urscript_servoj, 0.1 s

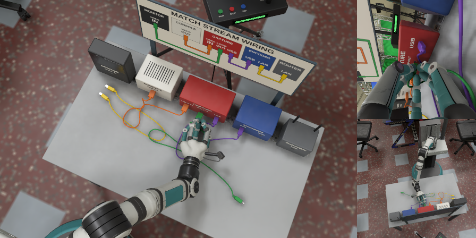R joints 30 60 88 126 56 70, 792 -232 52, 95 23 -22, -31 64 -70, 14, tips 0 -15 147, 15 -5 147, 8 12 147, -8 12 147, -15 -5 147. Torso joints 664. Base. Camera 396 -338 1403, 27 13 -95, 43 -90 0
servoj([0.5303, 1.0512, 1.5405, 2.1966, 0.9858, 1.2160])
rq_move(233)
set_thumb([0.000, -0.015, 0.147])
set_index([0.015, -0.005, 0.147])
set_middle([0.008, 0.012, 0.147])
set_ring([-0.008, 0.012, 0.147])
set_little([-0.015, -0.005, 0.147])
set_torso([0.664])
set_base([0.000, 0.000, 0.0000])

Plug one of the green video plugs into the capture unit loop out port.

servoj([0.5403, 1.0675, 1.5043, 2.1393, 0.9958, 1.2534])
rq_move(232)
set_index([0.014, -0.005, 0.146])
set_ring([-0.014, 0.006, 0.146])
set_little([-0.006, 0.004, 0.141])
set_base([0.000, 0.000, 0.0001])
